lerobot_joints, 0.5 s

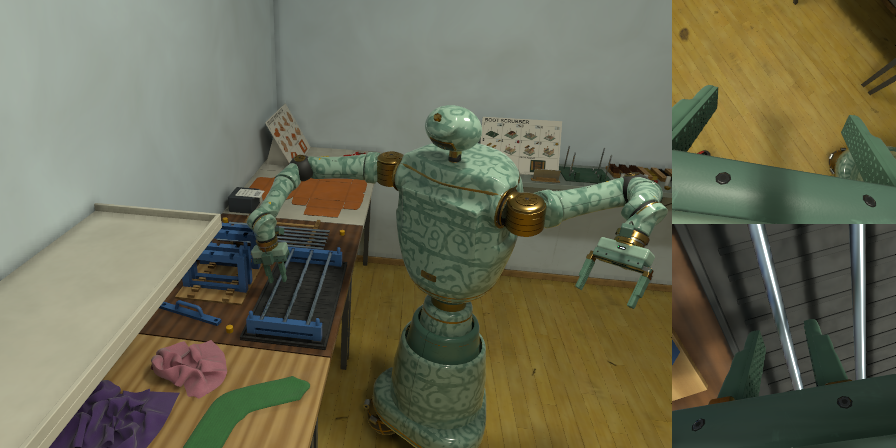R joints 94 61 -103 87 -106 89 141, 487 -367 73, -12 17 -98, -58 79 21, 36. L joints 87 147 -63 130 140 -70 -9, 243 526 343, 63 0 -78, -18 -97 -15, 110. Torso joints 288. Base. Camera 1374 756 1004, -64 -62 -46, -70 71 2
{"right_j1.pos": 93.9, "right_j2.pos": 60.8, "right_j3.pos": -102.5, "right_j4.pos": 87.0, "right_j5.pos": -105.6, "right_j6.pos": 89.0, "right_j7.pos": 140.9, "right_grip.pos": 33, "left_j1.pos": 86.7, "left_j2.pos": 146.6, "left_j3.pos": -63.1, "left_j4.pos": 129.6, "left_j5.pos": 139.7, "left_j6.pos": -70.4, "left_j7.pos": -9.0, "left_grip.pos": 100, "t1.pos": 288.0, "forward.pos": 0.0, "left.pos": 0.0, "turn_left.pos": 0.0}

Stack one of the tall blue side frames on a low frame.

{"right_j1.pos": 105.0, "right_j2.pos": 63.6, "right_j3.pos": -103.4, "right_j4.pos": 87.9, "right_j5.pos": -110.4, "right_j6.pos": 100.1, "right_j7.pos": 123.1, "right_grip.pos": 33, "left_j1.pos": 86.7, "left_j2.pos": 146.6, "left_j3.pos": -63.2, "left_j4.pos": 129.6, "left_j5.pos": 139.7, "left_j6.pos": -70.4, "left_j7.pos": -9.0, "left_grip.pos": 100, "t1.pos": 288.0, "forward.pos": 0.0, "left.pos": 0.0, "turn_left.pos": 0.0}
